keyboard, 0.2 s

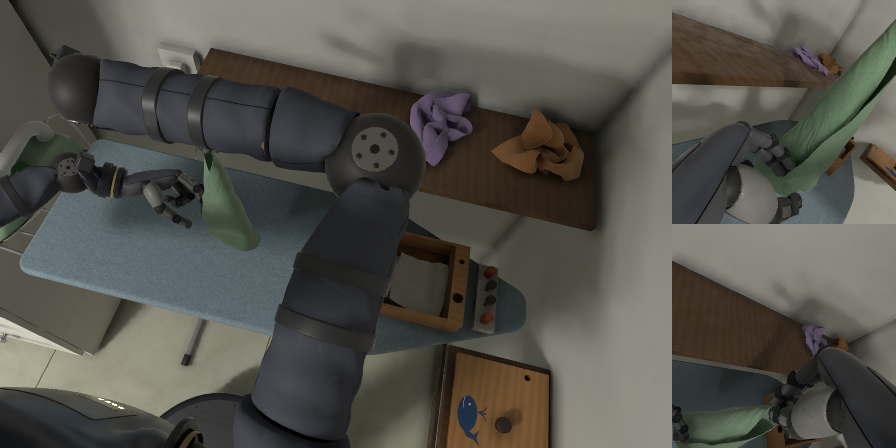R -153 556 426, 12 99 -2, 67 -7 74, 0, tips 16 39 125, 22 50 126, 7 49 127, -10 43 56, -22 42 51. L -221 770 419, 69 43 -58, -65 0 -76, 25, tips 15 -27 125, 24 -67 125, 7 -67 126, -10 -40 66, -21 -39 60. Base. Camera 1833, 6 88 47, 100 -7 0

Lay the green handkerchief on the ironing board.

L> d5 f2 s8
